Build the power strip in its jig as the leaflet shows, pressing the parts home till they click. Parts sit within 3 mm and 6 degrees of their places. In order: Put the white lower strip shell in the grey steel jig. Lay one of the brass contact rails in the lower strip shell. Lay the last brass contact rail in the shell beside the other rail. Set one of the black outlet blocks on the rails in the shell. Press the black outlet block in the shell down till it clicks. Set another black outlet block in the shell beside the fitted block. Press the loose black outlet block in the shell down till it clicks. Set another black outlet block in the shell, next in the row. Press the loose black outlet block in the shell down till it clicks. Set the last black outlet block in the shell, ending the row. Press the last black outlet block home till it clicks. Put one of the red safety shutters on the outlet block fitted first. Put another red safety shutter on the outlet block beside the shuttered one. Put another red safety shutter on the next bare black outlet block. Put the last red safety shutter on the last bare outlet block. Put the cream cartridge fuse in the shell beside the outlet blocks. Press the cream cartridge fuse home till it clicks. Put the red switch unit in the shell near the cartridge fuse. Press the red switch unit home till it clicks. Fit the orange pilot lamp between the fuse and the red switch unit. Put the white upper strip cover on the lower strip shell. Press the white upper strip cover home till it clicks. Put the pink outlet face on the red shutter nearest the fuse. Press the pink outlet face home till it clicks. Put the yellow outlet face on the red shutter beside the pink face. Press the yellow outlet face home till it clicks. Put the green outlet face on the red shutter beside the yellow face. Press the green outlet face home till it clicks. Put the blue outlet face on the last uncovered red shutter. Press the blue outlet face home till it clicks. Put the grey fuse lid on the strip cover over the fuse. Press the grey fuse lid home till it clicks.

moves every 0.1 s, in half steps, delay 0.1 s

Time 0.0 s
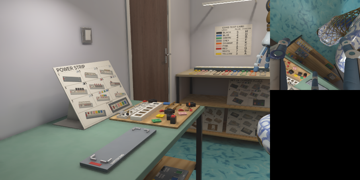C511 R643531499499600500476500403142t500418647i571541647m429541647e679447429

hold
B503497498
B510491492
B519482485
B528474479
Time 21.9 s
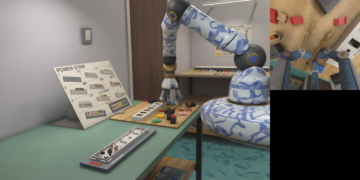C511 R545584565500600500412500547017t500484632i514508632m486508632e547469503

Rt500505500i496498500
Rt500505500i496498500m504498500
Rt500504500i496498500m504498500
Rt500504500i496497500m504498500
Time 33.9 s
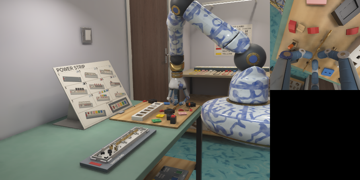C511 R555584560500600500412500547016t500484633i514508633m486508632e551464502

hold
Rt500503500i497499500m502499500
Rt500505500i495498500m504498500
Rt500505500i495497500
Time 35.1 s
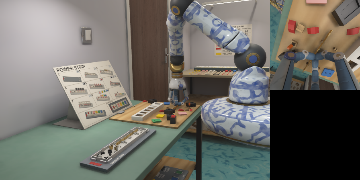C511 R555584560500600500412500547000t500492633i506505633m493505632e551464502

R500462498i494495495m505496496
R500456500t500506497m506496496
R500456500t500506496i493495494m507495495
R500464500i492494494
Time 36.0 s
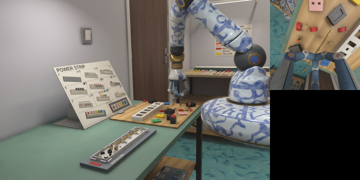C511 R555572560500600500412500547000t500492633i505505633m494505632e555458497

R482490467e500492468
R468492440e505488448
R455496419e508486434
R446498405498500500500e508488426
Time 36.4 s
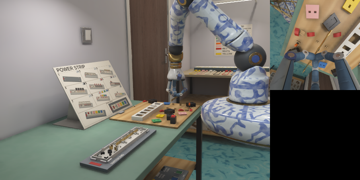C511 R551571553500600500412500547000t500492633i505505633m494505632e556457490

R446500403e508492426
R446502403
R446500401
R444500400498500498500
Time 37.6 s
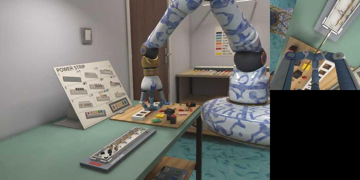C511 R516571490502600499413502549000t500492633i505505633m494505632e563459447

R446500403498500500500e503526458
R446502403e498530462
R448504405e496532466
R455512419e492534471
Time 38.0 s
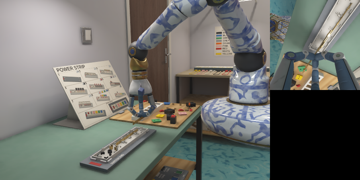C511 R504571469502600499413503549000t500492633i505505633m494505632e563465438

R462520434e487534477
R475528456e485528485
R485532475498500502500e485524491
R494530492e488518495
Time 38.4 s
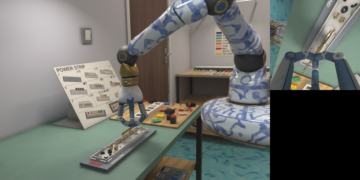C511 R497574455502600498413503548000t500492633i505505633m494505632e561472432

R498524498
R500512500
hold
R500500502
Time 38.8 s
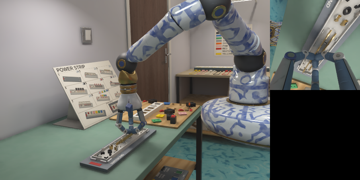C511 R495580453502600498413503549000t500492633i505505633m494505632e559475431

hold
hold
R500504500498500500500
R500508500
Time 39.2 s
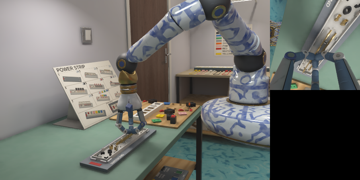C511 R495580453502600498413503549000t500492633i505505633m494505632e559475431

R500510502
R500510500
R500508500
R500508500
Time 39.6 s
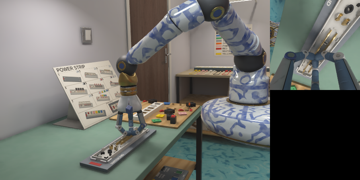C511 R495582453502600497413503549000t500492633i505505633m494505632e558476432

R500506502
R500504500
R500502500
hold
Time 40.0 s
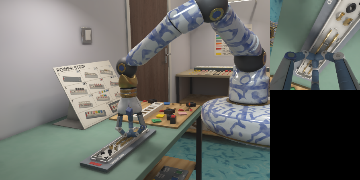C511 R495584453502600497413503549000t500492633i505505633m494505632e558477432

hold
Rt500504498i495497497m504497497
Rt500500501i499500500m501500500
Rt500499500i501500500m499500500
Rt500498500i502501500m498501500
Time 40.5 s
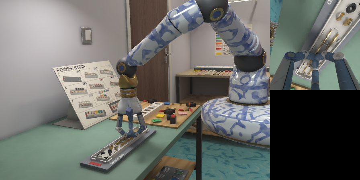C511 R495584453502600497413503549000t500492633i506505633m493505633e558477432

Rt500497499i502501499
Rt500497500i502502500m498502500
Rt500496500i504502500m497502500
Rm497501500
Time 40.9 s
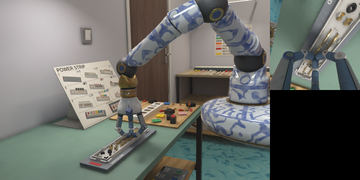C511 R495584453502600497413503549005t500489632i508506633m491506633e558477432

Ri503501500
Ri502500500
R500496500m499500500
R500488500
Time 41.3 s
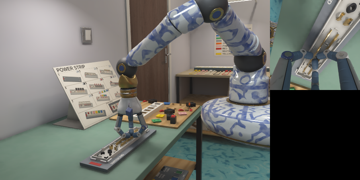C511 R495584453502600497413503549011t500486633i511507633m489507632e558477432

R500478500502500502500
R502470500504500502500
R502468500504500502500
R500474500504500502500
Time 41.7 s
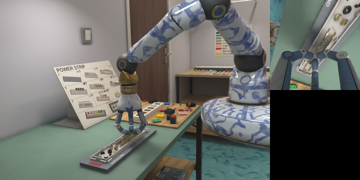C511 R495580453501600498413502549012t500486633i512507633m488507633e560474431

R500484500
hold
hold
hold
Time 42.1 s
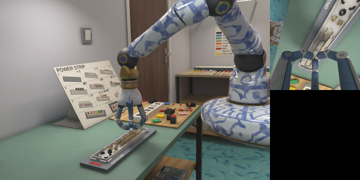C511 R495576453500600500413500549012t500486633i512507633m488507633e562472431

R502482504t500494500i505503500m495503500
R507466512t500489500i510505500m490506500e514484503
R524464540500498500500t500485500i513508500m486508500e517472511
R538470568t500485504i515508504m485508505e517462525
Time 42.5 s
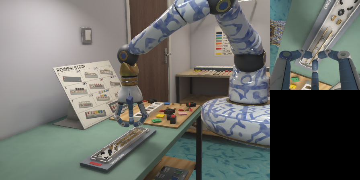C511 R496573454500600500413500549022t500481633i516509633m484509632e563471432

R549480587500496500500t500490503m490506504e510460535
R552492593500494498500
R554498595502494498500
R554500595502494498500
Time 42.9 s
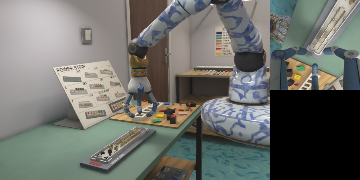C511 R505568471499600499411500546053t500466636i530517637m470517636e566462438

R554500595e497476544
R554500595500496498500e493480546
R554500595500494500500e493482550
R554498595500494500500
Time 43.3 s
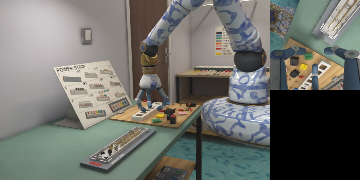C511 R517569491500600499410500543054t500466636i531517637m470518636e565456449

R552498595502494498500
R552500595502496498500
R554502595502496498500e485492557
R552502593500496500500e485496557
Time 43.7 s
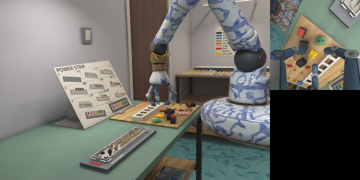C511 R528568512500600500408500539054t500466636i531517637m470518636e564453462

R549510585500496500500e481504557
R544522575502496500500
R531534552
R516540531
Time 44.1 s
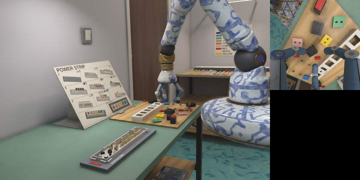C511 R538571530499600499407500536054t500466636i531517637m470518636e560453474

R507536514
R502528504
R502516500500500500500
hold
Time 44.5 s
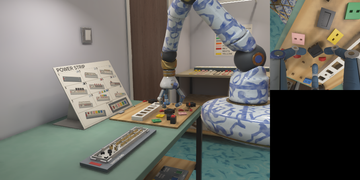C511 R541579534500600500406500535054t500466636i531517637m470518636e555457480

hold
hold
hold
R498500498500508500500
R498502496500518500500
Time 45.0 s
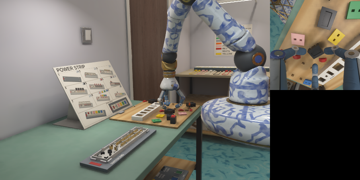C511 R541579534500600500406500535054t500466636i531517637m470518636e555457481

R500504496500524500500
R502504496500526500500
R500504498500526500500e489510487
R500504498500526500500
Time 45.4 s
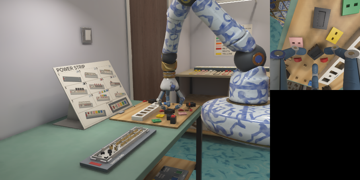C511 R541580533500600500413500550054t500466636i531517637m470518636e554458479

R500504498500524500500
R500504498500524500500
R500504500500522500500
R500506500500520500500
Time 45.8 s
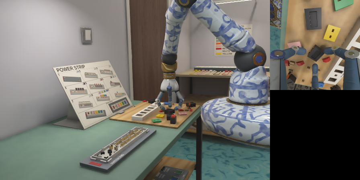C511 R541581533500600500424500565054t500466636i531517637m470518636e552460478

R500512500500512500500
R500518498
R500514498
hold
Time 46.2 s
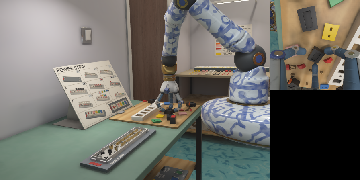C511 R541583533500600500430500572054t500466636i531517637m470518636e550462478

hold
Rt500501499i498499497m502499497
Rt500506497i496498496m504497496
Rt500505497i496498497
Rt500503498i496498498m504498499
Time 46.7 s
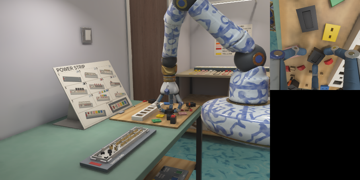C511 R541584532500600500430500572049t500468635i529516634m472516634e550462478

Ri496498499m505497499
Ri501501500m501500500
Rt500501500m500501500
Rt500502500
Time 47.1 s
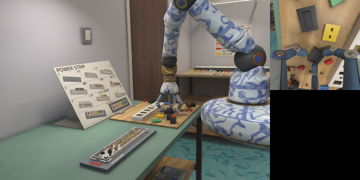C511 R541584532500600500430500571044t500471633i527515633m474514633e550462478

Rt500506500
hold
Rt500504500
Rt500503500
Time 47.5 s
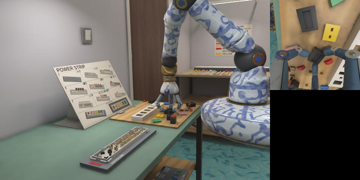C511 R541584532500600500430500571042t500476633i529516633m474515633e550462478

hold
Rt500502500
hold
Rt500501500
Rt500501500
hold
Rt500497500i498499500m502499499
Rt500499498i495497498m505497497
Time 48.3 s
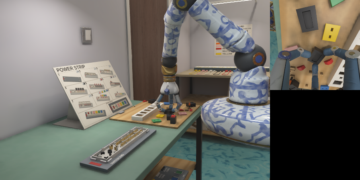C511 R541584532500600500430500571040t500480632i529516633m474516633e550462478

Rt500502498i492496497m508495496
Rt500503498i492496496m508496496
Ri493497497
hold
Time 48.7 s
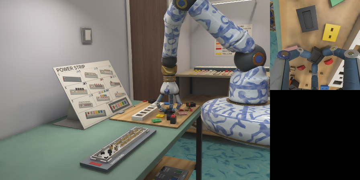C511 R541584532500600500430500571037t500479631i527514633m475513632e550462478

R502498500
R502488500
R500474500
R500460500
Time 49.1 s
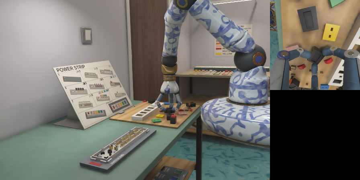C511 R541582532500600500430500571037t500479631i527514633m475513632e550461478

R500454500500502500500e521480479
R500458500e519484481
R500466500e515488487
R500482502i492498497e508494493
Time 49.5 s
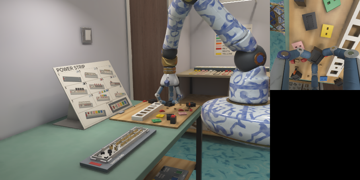C511 R541574532499600500431500572037t500479631i527514633m475513632e555457474

R500494500
hold
hold
R493494488
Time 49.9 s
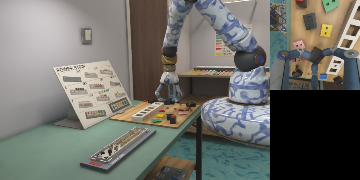C511 R541572532500600500431500572037t500479631i527514633m475513632e556456473

R482488471500496500500
R465488444500484500500
R453494423500470500500e521492451
R445498409500452500500e521494449
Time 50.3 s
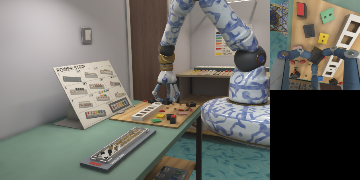C511 R536570524500600500425500567037t500479631i527514633m475513632e559455469

R444498404498440500500e523494457
R446498407498436500500i492499497e520496465
R444500404498434500500m508498496e518500469
R444500404498434500500e512502471
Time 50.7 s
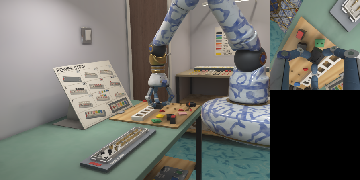C511 R524570504500600500404500529037t500479631i527514633m475513632e563454459

R442500404498434500500
R442500404498434500500
R442500404500434500500m509499496
R444500406500436500500e498516474
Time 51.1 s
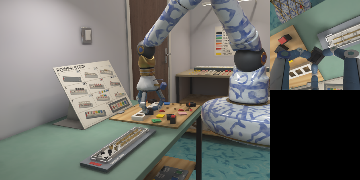C511 R512570484501600500402501481037t500479631i527515633m475513632e564455452

R444500406498436500500e494520474
R444500406498434502500e489522477
R444500406498434502500e485524477
R444500404498436500500
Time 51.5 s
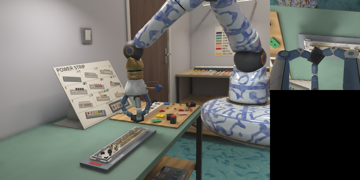C511 R500570463501600501422501437037t500479631i527515633m475514632e563459447

R445502409500440500500
R453510421500454502500
R462518436498472502500
R472526458498488502500
